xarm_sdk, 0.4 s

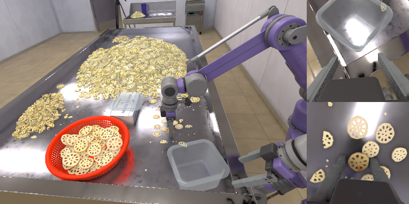R 548 -128 12, 0 0 -100, 17 -99 0, 50. L 332 149 130, 52 -25 -82, -43 -90 0, 80. Camera 522 472 605, 13 -81 -58, -99 -11 -6
right.set_servo_cartesian([547.9, -128.2, 12.1, 179.9, 0.0, 9.9])
right.set_gripper_position(531)
left.set_servo_cartesian([332.0, 148.5, 130.1, -179.9, -35.1, -25.7])
left.set_gripper_position(850)

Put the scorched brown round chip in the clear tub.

right.set_servo_cartesian([547.9, -128.2, 12.0, 179.9, 0.0, 9.9])
right.set_gripper_position(476)
left.set_servo_cartesian([332.0, 148.6, 130.1, -180.0, -35.1, -25.7])
